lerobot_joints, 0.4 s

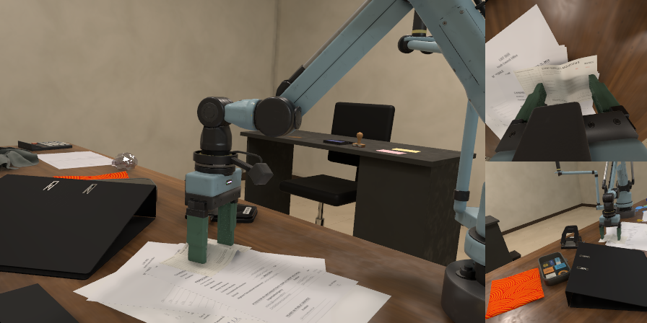R joints 21 36 137 0 90 2, 388 -151 14, 0 1 -100, -39 -92 -1, 80. Camera 319 499 265, 4 -98 -17, -100 -5 4
{"j1.pos": 21.4, "j2.pos": 36.2, "j3.pos": 137.4, "j4.pos": 0.5, "j5.pos": 90.1, "j6.pos": 1.7, "grip.pos": 85}

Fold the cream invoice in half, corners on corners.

{"j1.pos": 19.4, "j2.pos": 33.8, "j3.pos": 134.4, "j4.pos": 0.5, "j5.pos": 90.1, "j6.pos": 3.7, "grip.pos": 100}
